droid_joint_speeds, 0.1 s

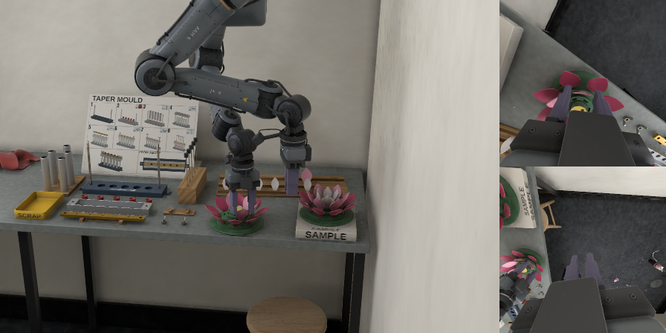R joints -49 -4 -5 129 35 -78 -34, 142 -250 242, 0 0 -100, 0 -100 0, 15. L joints -16 14 -72 83 23 -61 -26, 44 -2 76, 0 -4 -100, -98 -20 0, 43. Torso joints 748. Base. Camera -158 -1797 898, 11 93 -36, 99 -12 1

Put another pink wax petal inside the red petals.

[-0.01, -0.01, 0.01, 0.00, 0.00, 0.00, -0.01, 0.84, -0.07, 0.32, 0.00, 0.63, 0.25, -0.28, 0.02, 0.54, 0.000, 0.000, 0.000, 0.00]
